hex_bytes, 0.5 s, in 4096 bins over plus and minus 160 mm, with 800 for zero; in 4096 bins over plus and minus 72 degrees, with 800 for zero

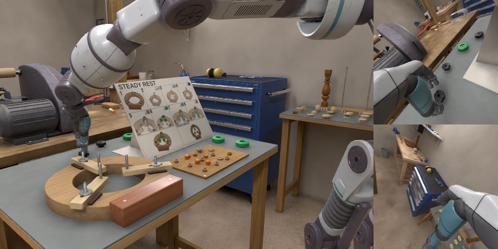R 533 -200 1516, 0 100 0, -5 0 100, 119, tips 21 -14 152, 30 130 154, 6 130 155. L -374 324 1003, 0 100 0, 40 0 -92, 54, tips 21 -21 153, 34 -95 155, 9 -95 154. Base. Camera 373, 0 24 97, 100 0 0

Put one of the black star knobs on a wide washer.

8008008008008008000008008008008008008008008008008048069028008008008BD800800800800800800800800800800800800
